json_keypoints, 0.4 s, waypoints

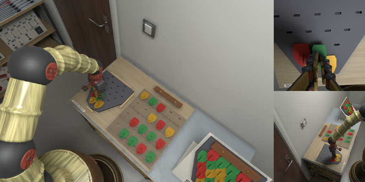R 492 250 69, -12 -1 -99, 1 -100 1, 4. Base. Camera 284 -223 1042, 36 29 -89, 65 -76 2
{"arm": {"points": [506.8, 251.7, 187.6, 491.8, 262.5, 68.4, 491.9, 238.4, 68.6]}, "base": [0.0, 0.0, 0.000]}

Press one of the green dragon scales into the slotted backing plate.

{"arm": {"points": [506.1, 249.4, 185.3, 491.6, 259.4, 66.2, 491.6, 239.4, 66.2]}, "base": [0.2, 0.4, 0.000]}
